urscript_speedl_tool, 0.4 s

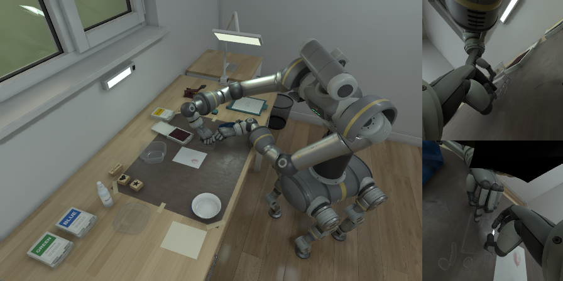R -24 848 941, -1 100 1, 84 1 -54, 6, tips 14 26 90, 15 53 91, 5 36 62, -8 34 55, -18 33 50. L 16 857 972, -62 76 -16, 73 65 23, 0, tips 18 -37 68, 13 -49 107, 5 -36 62, -8 -33 56, -19 -32 50. Camera 874, 0 66 75, 100 0 0

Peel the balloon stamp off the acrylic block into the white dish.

speedl(in_tool([0.001, -0.010, -0.002, -0.01, 0.00, 0.53]), a=5) # right
rq_move(164) # right
set_thumb([-0.003, -0.027, 0.001]) # right
set_index([-0.003, 0.028, 0.000]) # right
set_middle([0.000, 0.000, 0.000]) # right
set_ring([0.000, 0.000, 0.000]) # right
set_little([0.000, 0.000, 0.000]) # right
speedl(in_tool([0.000, 0.000, 0.000, 0.00, 0.00, 0.00]), a=5) # left
rq_move(255) # left
set_thumb([0.000, 0.000, 0.000]) # left
set_index([0.003, -0.001, 0.000]) # left
set_middle([0.000, 0.000, 0.000]) # left
set_ring([0.000, 0.000, 0.000]) # left
set_little([0.000, 0.000, 0.000]) # left
